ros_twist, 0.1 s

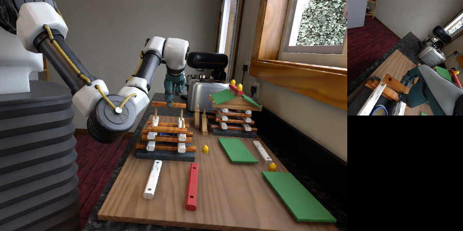R 433 -269 166, 2 1 -100, 74 68 2, 18, tips 15 29 124, 24 62 126, 7 63 125, -10 43 56, -21 39 53. Base. Camera -190 -850 366, 72 64 -28, 68 -73 6

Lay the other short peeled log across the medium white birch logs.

twist: {linear: {x: 0.012, y: 0.007, z: -0.012}, angular: {x: 0.06, y: -0.03, z: -0.04}}
gripper: {position: 0.004}
thumb: {thumb_x: 0.000, thumb_y: 0.000, thumb_z: 0.000}
index: {index_x: 0.000, index_y: 0.000, index_z: 0.000}
middle: {middle_x: 0.000, middle_y: 0.000, middle_z: 0.000}
ring: {ring_x: 0.000, ring_y: 0.000, ring_z: 0.000}
little: {little_x: 0.000, little_y: 0.000, little_z: 0.000}
cmd_vel: {linear: {x: 0.000, y: 0.000}, angular: {z: 0.00}}
